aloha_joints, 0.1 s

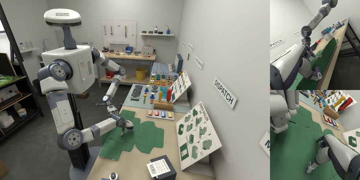R joints 25 30 -71 95 31 -40 4, 401 -10 12, 1 1 -100, 52 86 1, 76, tips 14 -17 120, 15 105 123, 6 44 75, -10 40 66, -22 39 60. L joints 40 43 -124 108 -83 -49 123, 270 29 65, 35 -50 -80, -46 65 -61, 29, tips 18 -16 107, 16 -78 107, 6 -44 74, -10 -40 66, -21 -39 60. Torso joints 882. Base. Camera 592 -765 812, -15 87 -47, 98 17 1
[0.699, 0.750, -2.170, 1.892, -1.453, -0.852, 2.155, 0.31, 0.018, -0.016, 0.107, 0.016, -0.078, 0.107, 0.006, -0.044, 0.074, -0.010, -0.040, 0.066, -0.021, -0.039, 0.060, 0.433, 0.516, -1.232, 1.662, 0.539, -0.706, 0.078, 0.79, 0.014, -0.017, 0.120, 0.015, 0.105, 0.123, 0.006, 0.044, 0.075, -0.010, 0.040, 0.066, -0.022, 0.039, 0.060, 0.882, 0.000, 0.000, 0.000]

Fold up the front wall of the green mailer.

[0.809, 0.752, -2.193, 1.806, -1.728, -0.731, 2.458, 0.28, 0.014, -0.018, 0.105, 0.016, -0.078, 0.107, 0.006, -0.044, 0.075, -0.010, -0.040, 0.066, -0.021, -0.039, 0.059, 0.428, 0.512, -1.242, 1.627, 0.550, -0.684, 0.063, 0.77, 0.016, -0.017, 0.120, 0.018, 0.099, 0.126, 0.006, 0.044, 0.075, -0.010, 0.040, 0.066, -0.022, 0.039, 0.060, 0.882, 0.000, 0.000, 0.000]
